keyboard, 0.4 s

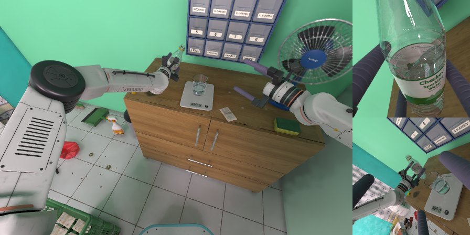R 270 335 509, -58 3 81, 81 6 58, 116. L -34 466 807, 21 16 96, 85 47 -26, 88. Camera 583, 0 76 65, 100 0 0

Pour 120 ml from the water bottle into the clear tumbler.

L> a6 f10 w26 k4 l15 x1
